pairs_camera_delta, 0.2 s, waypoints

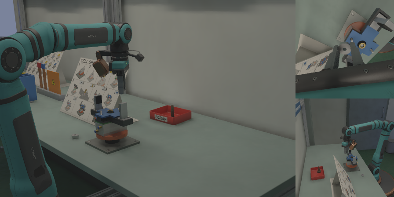R -103 -36 1570, 4 96 27, -12 27 -96, 27. Camera 584, -4 -96 -26

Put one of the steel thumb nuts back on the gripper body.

position x=-10 y=+9 z=-13 rotation rx=-1.2 ry=-29.9 rz=-8.1 grip=-26
